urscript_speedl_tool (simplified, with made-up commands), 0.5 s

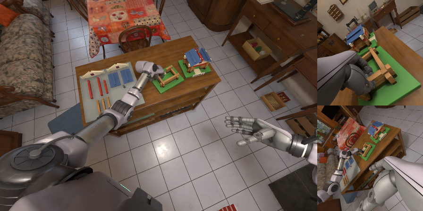R 270 410 65, -94 33 -3, 18 59 79, 96, tips 15 -12 123, 26 105 124, 5 106 125, -16 106 122, -40 102 103. L 8 756 527, 5 100 4, -85 7 -52, 8, tips 15 -35 124, 21 -58 125, 5 -58 125, -12 -42 56, -28 -40 51. Base. Head 30 69. Camera 838, 0 93 36, 100 0 0

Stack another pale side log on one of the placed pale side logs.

right: speedl(in_tool([0.000, 0.000, 0.000, 0.00, 0.00, 0.00]), a=5)
right: rq_move(0)
right: set_thumb([0.000, 0.000, 0.000])
right: set_index([0.000, 0.000, 0.000])
right: set_middle([0.000, 0.000, 0.000])
right: set_ring([0.000, 0.000, 0.000])
right: set_little([0.000, 0.000, 0.000])
left: speedl(in_tool([0.002, 0.001, 0.003, 0.00, 0.00, 0.00]), a=5)
left: rq_move(221)
left: set_thumb([-0.006, 0.059, 0.023])
left: set_index([0.002, -0.032, 0.012])
left: set_middle([0.000, -0.028, 0.011])
left: set_ring([0.000, 0.000, 0.000])
left: set_little([0.000, 0.000, 0.000])
set_base([0.000, 0.000, 0.000])
set_head([0.00, 0.00])
